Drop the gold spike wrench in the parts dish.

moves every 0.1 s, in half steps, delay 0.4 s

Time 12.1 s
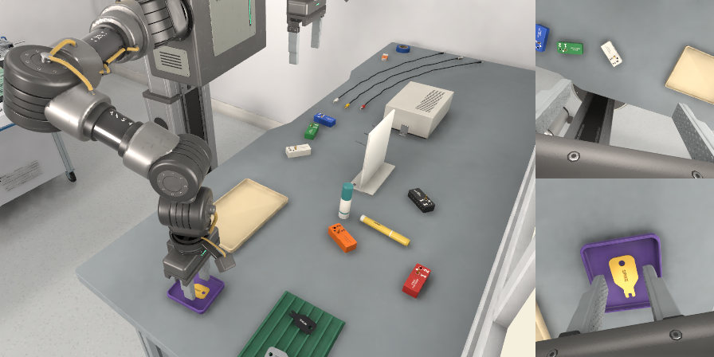C538 R462661367496600502456500410039e414563383 L520587479500600500450500413110e538498539

R504402500
R503410499
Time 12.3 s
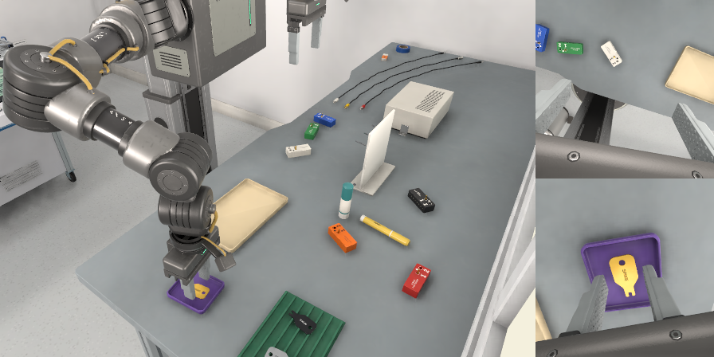C538 R462660367496600502456500410039e414563383 L520587479500600500450500413110e538498539

R503430499e498468503
R503450499e505464503
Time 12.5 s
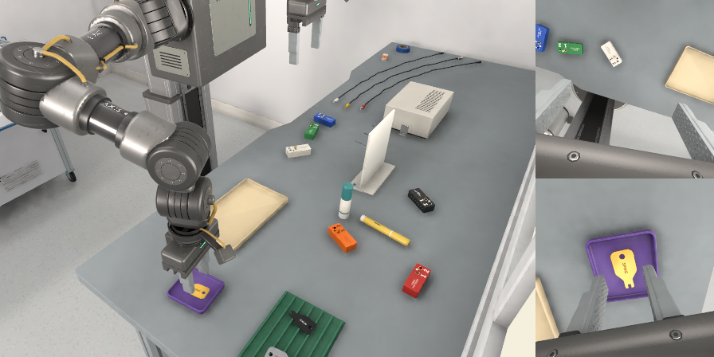C538 R462654367496600502456500410039e413561383 L520587479500600500450500413110e538498539

R503470499e508472502
R500488500e503484502
